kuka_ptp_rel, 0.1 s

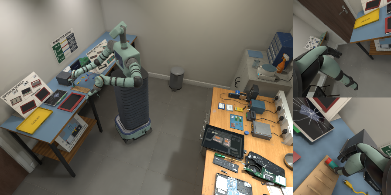R joints 33 27 -19 70 29 -95 98, 562 -346 48, 0 0 -100, 64 -77 0, 22, tips 13 22 105, 20 57 106, 6 57 105. L joints 64 90 -53 113 97 -76 66, 478 343 344, 0 0 -100, -100 0 0, 81, tips 13 10 103, 18 -89 104, 3 -89 105. Torso joints 375. Base. Camera 643 1511 1413, -36 -62 -70, -86 52 -2

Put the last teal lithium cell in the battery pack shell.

R: PTP_REL {A1 -0.16, A2 -0.38, A3 -0.15, A4 -1.32, A5 -0.83, A6 1.27, A7 0.81}
R: GRIP(22.5)
